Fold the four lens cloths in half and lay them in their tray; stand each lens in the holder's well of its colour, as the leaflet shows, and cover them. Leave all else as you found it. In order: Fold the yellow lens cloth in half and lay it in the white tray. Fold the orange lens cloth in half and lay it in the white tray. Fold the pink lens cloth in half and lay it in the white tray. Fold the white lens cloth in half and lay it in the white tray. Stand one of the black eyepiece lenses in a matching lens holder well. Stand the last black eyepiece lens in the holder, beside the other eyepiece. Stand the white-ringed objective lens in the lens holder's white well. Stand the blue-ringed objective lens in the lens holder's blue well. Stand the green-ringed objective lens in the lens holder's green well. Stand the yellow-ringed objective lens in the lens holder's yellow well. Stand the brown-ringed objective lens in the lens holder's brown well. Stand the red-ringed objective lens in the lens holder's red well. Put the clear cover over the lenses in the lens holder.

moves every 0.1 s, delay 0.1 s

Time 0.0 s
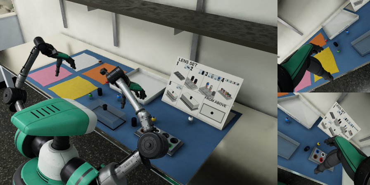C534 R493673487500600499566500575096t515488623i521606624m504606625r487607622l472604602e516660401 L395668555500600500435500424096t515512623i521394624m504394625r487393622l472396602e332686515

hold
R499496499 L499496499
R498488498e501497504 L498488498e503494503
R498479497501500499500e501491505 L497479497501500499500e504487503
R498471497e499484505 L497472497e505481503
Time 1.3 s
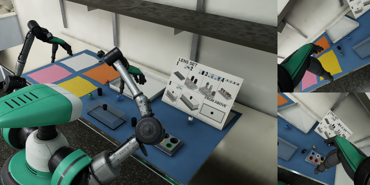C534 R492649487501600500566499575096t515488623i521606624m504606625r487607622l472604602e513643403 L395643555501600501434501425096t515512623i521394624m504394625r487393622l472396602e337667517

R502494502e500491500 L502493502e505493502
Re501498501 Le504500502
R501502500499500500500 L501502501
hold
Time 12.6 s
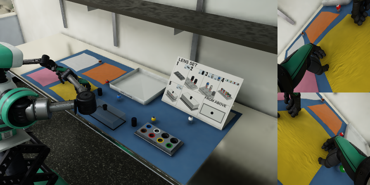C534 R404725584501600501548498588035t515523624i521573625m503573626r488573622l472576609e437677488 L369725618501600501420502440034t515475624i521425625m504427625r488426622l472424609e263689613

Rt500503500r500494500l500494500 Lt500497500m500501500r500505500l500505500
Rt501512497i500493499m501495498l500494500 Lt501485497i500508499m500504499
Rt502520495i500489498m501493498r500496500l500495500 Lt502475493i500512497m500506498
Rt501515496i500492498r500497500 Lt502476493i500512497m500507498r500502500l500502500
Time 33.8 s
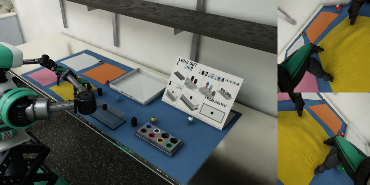C534 R403726584501600501548499588096t515487623i521602626m504606626r488607622l472604602e437677489 L368725618501600501420502440096t515513623i521398625m504394625r488394622l472397603e263689613

Rm500501499
hold
hold
Rm501500500
Rt501500500
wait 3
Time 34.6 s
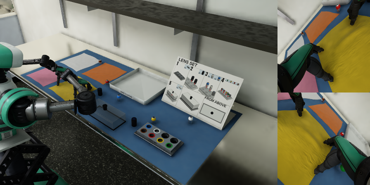C534 R403726584501600501548499588096t515488623i521602626m504606625r488607622l472604602e437677489 L368725618501600501420502440096t515513623i521398625m504394625r488394622l472396602e263689613

hold
hold
hold
Rm500500501 Lm501499500
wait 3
Lm499500500
hold
Rt501501500m501500500
hold
hold
Rt501501500
hold
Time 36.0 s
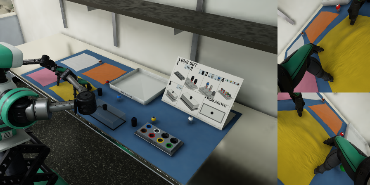C534 R403726584501600501548499588096t516488623i521602625m504607625r488607622l472604602e437677489 L368725618501600501420502440096t515513623i521398625m504394625r488394622l472396602e263689613

Rm500500499 Lm500501500
Rt501502500
hold
Rt501503500
Rt500503501
hold
Rm501500501
hold
Rm500500501
Rt499502500i500504499
hold
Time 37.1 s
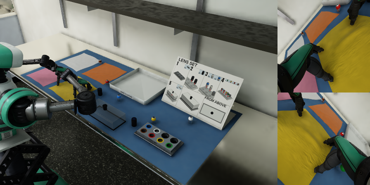C534 R403726584501600501548499588096t516491623i521602625m504607626r488607622l472604602e437677489 L368725618501600501420502440096t515513623i521398625m504394625r488394622l472396602e263689613

Rt499501500
hold
Lm500499500
Rt499505501i500497501m500495499r500496500l500497501 Lt500496502i501500500m500504500r500504500l500502501
Rm500494499
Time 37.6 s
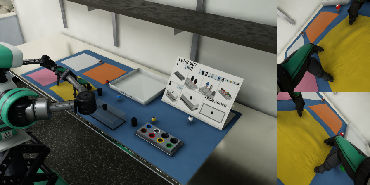C534 R403726584501600501548499588096t515493623i521604625m504604625r488605622l472602603e437677489 L368725618501600501420502440096t515512623i521399626m504395625r488396622l472397603e263689613

Rt499506503i500495501m500497500r500499500l500499500 Lt500492502i500499500m500502500r500501500l500501500
Rt500503501i500495500m500495500r500496500l500498501 L500501500i500501499m500505500r500504500l500501501
Rt500511502i500497501m500497501r500493500l500495503 L500501500m500505500
Rt500518501i500495502m500496501 Lt500498501m500501500r500505500l500502501
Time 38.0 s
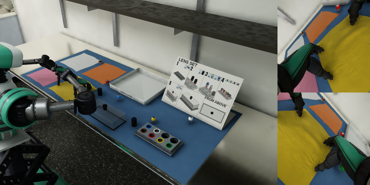C534 R403726584500600501548499588090t515495624i521599626m504600625r488600622l472600604e437677489 L368725617501600501420501440092t515508624i521401625m504400625r488400622l472398604e263689613

Rt500523501i499493502m500496501 Lt500485502i500505501m500503500r500505500l500506503
Rt500518500m500497500 Lt501474502i499511503m500506501
Rt500511500i500498500r500499500 Lt501472501i499511502
Rt501505500i500500499m500498500r500496500l500498501 Lt501483500i500506500r500502500
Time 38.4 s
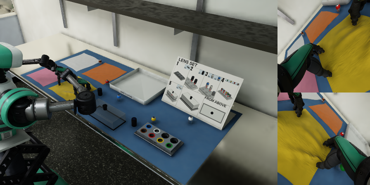C534 R403725583500600501548499588072t515508625i521593627m504597626r488597622l472597606e437677489 L368725617501600501420501440071t515493626i520410628m504405626r488405622l472404606e263689613

Rt501502500m500498500r500495500l501496502 Lt501493500i500500499m500501500r500502500l500502501
Rt500501500 Lt501495499i500500499m500502499r500504500l501504501
Rt500499500i500501499r500499500l500499501 Lt501497499i500499499r500504500l501504502
Rt500497500i500503499m500498500r500499500l500499500 Lt501495499i500501499m500502499r500504500
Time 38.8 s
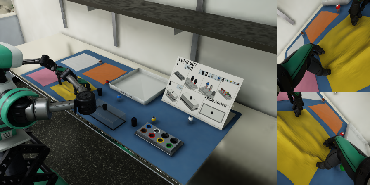C534 R403725583500600501548499588072t515507625i521593626m504595626r488592622l473593608e437677489 L368725617501600501420501440066t515491625i521412626m504408625r488409622l473408608e263689613

Ri500499499m500496500r500498500l500499501 Lt501481498i500509500m500507500r500505500l500503501
Rm500496500 Lt500502499i500498499m500501500r499501500l500501500
Ri500496500m500496500 Lt500507499i500497499m500501500
Rt500501500i500499500m500499500r500497500l500499501 Lt500512499m500499500r500498500l500498500
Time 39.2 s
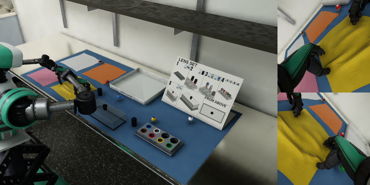C534 R403725584500600501548499588071t515505625i521591626m504590626r488590622l473591608e437677489 L368725618501600501420501440063t515490624i521412625m504411625r487411622l473409608e263689613

Rt501515499i500492500m500496499l500498501 Lt500511500
Rt501527497i500487500m500493499r500497500l500497501 Lt500510500
Rt501527497i500487500m500493499r500497500l500498500 Lt501508500
Rt501519497i500491499m500492499r500493500l500494500
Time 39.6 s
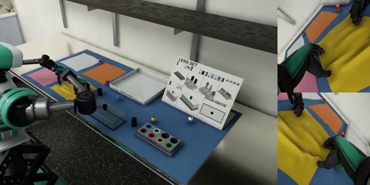C534 R403726583500600501548499588044t515523624i521580626m504584625r488587622l473588609e437677489 L368725617501600501420502440071t515497624i521411625m504411625r488410622l473408608e263689613

Rt500479501i500510500m500505501r500503500l500504499
Rt499469501i501513500
Rt499466500i501513500m500509501l500505499 Lt501503500
Rt499473498i500503500m500503500 Lt501502500
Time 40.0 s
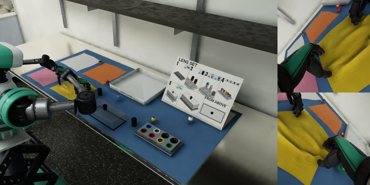C534 R403725584500600501548499588073t515502624i521591625m504590626r488589622l473591608e437677489 L368725618501600501420501440072t515498624i521411625m504411625r488410622l473408608e263689613

R500499500t500482497 L500500500
Rt500491498 Lt501501500
Rt500505501i500499500 L500500500
Rt500513502
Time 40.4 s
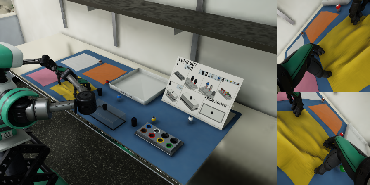C534 R403725584501600501548499588084t515490622i521590626m504590625r488589622l473591608e437677489 L368725618501600501420501440072t515498624i521411625m504411625r488410622l473408608e263689613

Rt500513502 Lt500500499
Rt500509501
Lt500499500
hold
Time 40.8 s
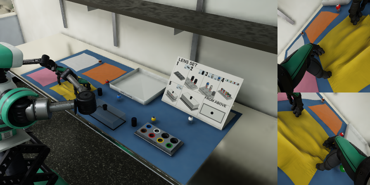C534 R403725584501600501548499588071t515504625i521589626m504590625r488589622l473591608e437677489 L368725618501600501420502440072t515498624i521411625m504411625r488410622l473408608e263689613

R500501500499500501500 L500500500499500501500t500498500
R500502500498500501500i500499500m500498500r500499500l500497501 L500501500498500502500t500497500i500503500m500502500r500501500l500503501
R499502500t500501500i500499500m500499500r500495500l500495501 Lt500495500m500501500r500506500l500506501
Rt501513500i500494500m500496500 Lt501483500i500510500m500506500r500508500l500507501
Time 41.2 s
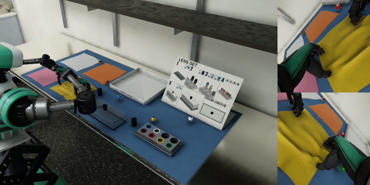C534 R403725584500600500548500588069t515505625i521588626m504590625r488587622l473587609e437677489 L368725618500600500420499440066t515494624i521414625m504411625r488414622l473413609e264689614

Rt501527498i500487500m500492500 Lt501472498i500515500m500509500r500507500l500505500
Rt502535494i500482499m500488499r500497500l500498500 Lt501473496i500515499m500511499r500505500l500505500
Rt502531492i500483497m500486498r500494500l500494500 Lt501480495i500514498m500513499r500508500l500508500
Ri500486497m500486498r500490500l499493500 Lt500493498m500511499r500510500l499508500
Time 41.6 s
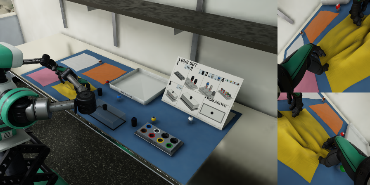C534 R403726584500600499548501588017t517541619i521569624m504577624r488581622l473582610e437677489 L369725618500600500420499440021t517464620i521433624m504422624r488423622l473422609e264689614

Rt500502499i500494499m500492499r499493500l499496500 Lt500502501i500502500m500507500r500506500l500506500
Rt499485505i500505501m500501501r499499500l500499500 Lt499513504i500493502m500501501r500499500l500499500
Rt498473507i500513503m500507502r500504500l501502500 Lt499520504i500487502m500496501r500493500l500494500
Rt498474505i500514502m500507502 Lt499518502i500488501m500495501l500493500
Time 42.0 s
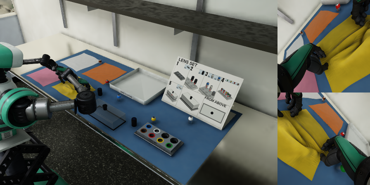C534 R403726584500600500548501588034t516525624i521573625m504576625r487579622l472581610e437677489 L368725617500600500420499440038t515478624i521427625m504424625r488423622l472421610e264689614

Rt499484502i500512501m500507501l500502500 L500501500i501489501m500495501
Rt500491500i500508500 Li501492500
Rt500494500i500505500m500504501 Li501493500m500496501
Rt500494500i500499500
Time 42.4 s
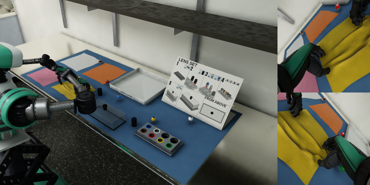C534 R403726584500600499548501588051t515515624i521582625m504579625r488580622l472582610e437677489 L368725617500600500420499440049t515486624i521420625m504422625r488421622l472418610e264689614

hold
Ri500497500 Lm500496501
Rt500503500i500499500m500501500r500497500l500497500
Rt500509500i500498500m500498500r500495500l500495500 Li500500501m500495501
Rt501514499i500496500m500497500 Li500501501
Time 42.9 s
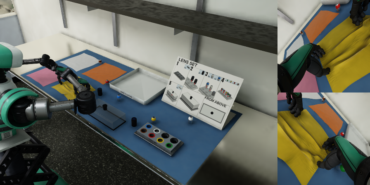C534 R403726584500600500548500588052t515512624i521580625m504579625r488578622l472580610e437677489 L368725617500600500420499440051t515486624i521417625m504422625r488420622l472418610e264689614

Rt501513499i500495500 Li500501500
Ri500495500m500495500r500497500l500497500 Li499502500
Rt500503500m500495500r500496500l500496500 Lt500496500m500501500r500504500l500504500
Ri500497500m500494500r500495500l500495500 Lt500491500i500503500m500502500
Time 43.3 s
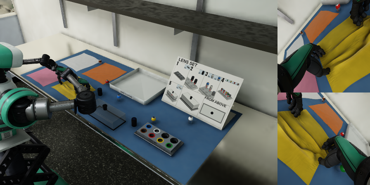C534 R403725584500600500548500588036t516525623i521575626m504578625r488574622l472576610e437677489 L368725617500600500420500440051t515486624i521419626m504420625r488421622l472418610e264689614

Rt499499500r500496500l500496500 Lt501490499i500504499m500503499l500504500
Rr500497500l500497500 Lt500494500m500503500r500502500l500503500
Rm500495499r500498500l500498500 Li500504500m500503500r500503500l500503500
R500502499t500499501 Lt500501500r500503500l500503500
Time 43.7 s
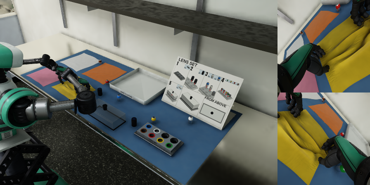C534 R403725584500600500548500588034t515525624i521573626m504575625r488568622l472570610e437677489 L369725618500600500420500440039t515477624i521421625m504422625r488425622l472424609e264689614

Rm500497500 Lm500503500
R501501500t500497501i500501500m500501501r500502500l500502500 L500502500t500502500m500502500r499500500l500499500
R501502501500500500500t500495500m500503500r500505500l500505500 L501502501500500500500t500504501i500504500r500497500l500497500
R501502502t500494500m500504500r500507500l500507500 L502502501
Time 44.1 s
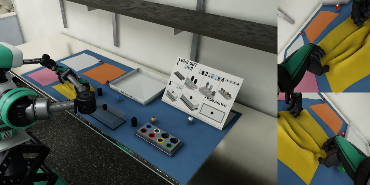C534 R403725584500600500548500588033t516525624i521574626m504572625r488569622l472571610e437677489 L369725618500600500420500440040t515478624i521422625m504425625r487427622l472425610e264689614

R501502502t499496500i500499500m500501500r500503500l501503500 L502502502t500501501m500502501r500500499l500500499
R501501502r500501500 L502502502t500495499m500501500r500504500l500504500
R501501502t500500501i500498500m500497500r500498500l500498500 L502502502t501484497i500507499m500503499r500505500l500505500
R501501502t500505500i500497500m500499500r500494500l500494500 L502502502t502473492i499513497m500506498
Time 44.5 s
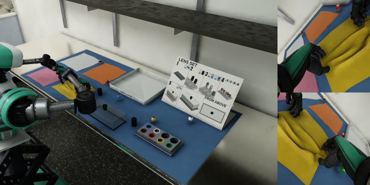C534 R404726585500600500548500588036t515522624i521572625m504573625r488574622l473575610e436677490 L369725618500600500420500440037t515478624i521425625m504427625r488427621l472426609e265689614

R502501502t501515497i500493498m500498499 L502501502t503471490i499517496m500508498r500503500l500503500
R502502502t502527492i500487497m500494498r500495500l500495500 L502501502t502479492i499515497m500508499r500503500l500503500
R502502503t503532489i499485496m500492498 L503500502i500510498m500507499r500505500l500505500
R501500503t502523491i499488497m500492499r500497500l500497500 Lt500497500i500506499r500505500l500505500
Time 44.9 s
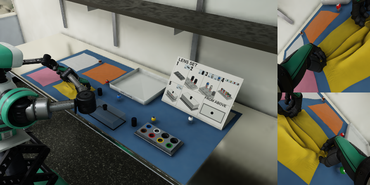C534 R404726586500600500548500588003t517545618i521560623m504567623r488567622l472569610e436677490 L370725619500600500420500440000t518450616i520439623m504436623r488433622l472431609e266690614

Ri500491497m500493499r500496500l500496500 L502501502t499500502i500505499m500504500r500505500l500505500
R501499502t501510496i500490497r500495500l500495500 L502501502t499501502i500503499r500504500l500504500
R501500502t501508497i500490498m500497500r500495500l500495500 L502501502t499501502i500502500r500504500l500504500
R501500503t500506498 L502500502t499501501m500501501r500504500l500503500
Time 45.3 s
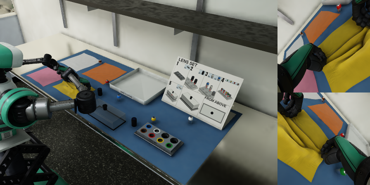C534 R405726587500600500548500588000t517548618i521560623m504560623r488562622l472564610e436677491 L371725619500600500420500440000t517452619i520442623m504440623r488438622l472436609e267690614

R501500502t501509497i499489497m500497500r500497500l500497500 L502500502t500498500i500503500m500502501l500503500
R501500502m500497500r500497500l500497500 L502500502t500494498i500504499m500503500r500502500
R502500502t501513494i499487495m500496499r500497500 L502501502t501490496i500507498m500504499r500502500l501502500
R502501502t502516492i500484494m500495498l500498500 L502501502t502483492i500511496m500506498
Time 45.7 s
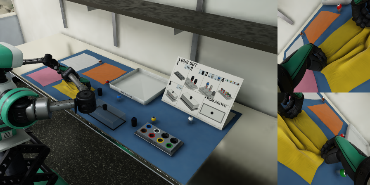C534 R405726587500600500548500588000t517547619i520560624m504558623r488558622l472560610e436677491 L372725620500600500420500440000t517452619i521442623m504441624r488442622l472440609e267690614

R502501502t502517491r500498500 L502501502t502483491i499512496m500506498r500502500l500502500
R501501502i500483494l500498500 L502501502t502483491m500507498l500502500
R501501503t501518491m500495499 L503501502t502483491i499514495r500502500l500502500
R501501503r500499500 L503501502m501507498r500502500l500502500
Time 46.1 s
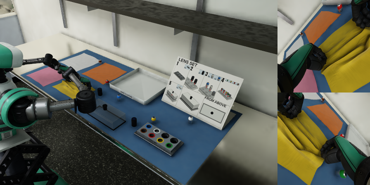C534 R405726588500600500548500588000t517548619i522559625m504557623r488556622l472558610e436677492 L373725621500600500420500440000t516450619i520442624m504444624r488444622l472442609e268690614

Rt501519490i498483493m500494498r500498500l500499500 L502501502t503482490i500515494m501507497r500502500l500502500
R501501502i497482493l500498500 Lr500502500
Rt502520490m501494497 L501501501l500501500
Rr500499500
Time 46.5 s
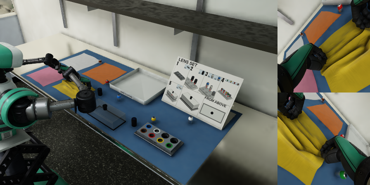C534 R405726589500600500548500588000t516548620i520559625m504556624r488554622l472556610e436677492 L373725621500600500420500440000t516450619i522444624m504444624r488446622l472444609e269690614

R502501500500501500500i500481492m501494497r500499500
Rt503520489l501499500
Rm500493497r500499500 Lt503481490
hold
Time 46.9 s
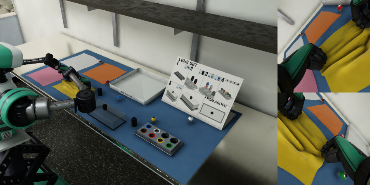C534 R405726589500600500548500587000t516548620i520559625m504556624r488553622l473555610e436677492 L373725621500600500420500440000t516450620i522444624m504444624r488446622l472444609e269690614

R501499500t502516492i500483494m500495498r500501500l500501500 L500499501t502486492i498512495m500505497r500499500l500499500
R501495500t501505498i501490496m501497499r500503500l500503500 L501495501t500497499i498507498m500503499r500498500l500498500
R501491500t499487503i501501499m500505501r500510500l499510500 L501491501t499515504i499496501m500495501r500492500l499492500
R500488500t499480504i501507500m500509501r500510500l499510500 L500488500t499522505i500491501m500490502r500490500l499490500
R500488499i500505500m500507501l500506499 L499488499i500494501m500492502l500493500
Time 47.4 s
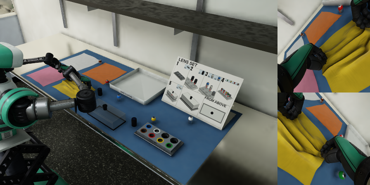C534 R406723589500600500549500587007t515538623i521560625m504561625r488561622l472563610e436676492 L374722622500600500420500440006t515461623i521440625m504440625r488439622l472437609e269689615

R499490499t500486502i500509501m500508501r500508500l501508500 L499490499t500515501i500491500m500491500r500491500l501491500
R499492498t500488500i500511500m500511500r500509500l500511500 L500492499t500513500i499489500m500489500r500490500l500489500
R498494496501500499500t500486500i500515500m500514500r500515500l500515500 L499493499501500499500t500515500i500485500m500486500r500489500l500487500
R499496496t500484500i500516500m500515500r500513500l500517500 Lt500517500i500483500m500485500r500485500l500483500
